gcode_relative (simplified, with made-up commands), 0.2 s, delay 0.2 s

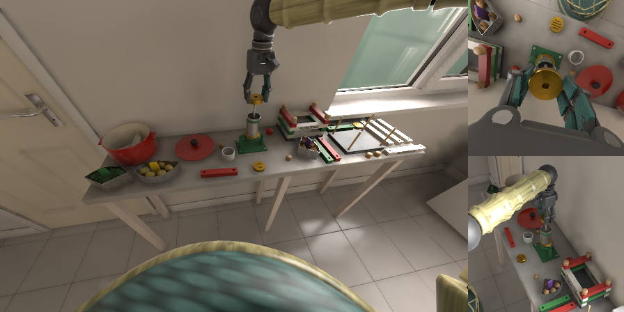R 715 58 256, 0 1 -100, -39 92 1, 56. Camera 130 17 519, 69 15 -71, 21 -98 0

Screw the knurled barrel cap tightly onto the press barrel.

G91 G1 X0.2 Y0.0 Z-2.5 A0.0 B0.0 C1.3 S48.3
